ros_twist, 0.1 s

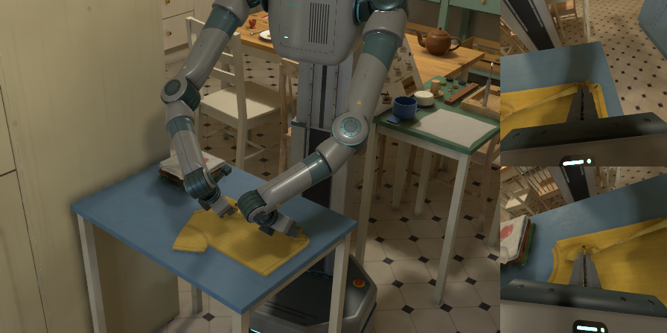R 461 -99 843, -68 0 -73, 40 84 -36, 4. L 472 124 836, -69 18 -70, 25 97 0, 3. Base. Camera 1986 737 1977, -78 -39 -49, -45 89 1

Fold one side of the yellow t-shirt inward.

right_twist: {linear: {x: 0.000, y: 0.000, z: 0.000}, angular: {x: 0.00, y: 0.00, z: 0.00}}
right_gripper: {position: 0.003}
left_twist: {linear: {x: 0.003, y: 0.007, z: -0.001}, angular: {x: 0.00, y: 0.00, z: 0.00}}
left_gripper: {position: 0.000}
cmd_vel: {linear: {x: 0.000, y: 0.000}, angular: {z: 0.00}}
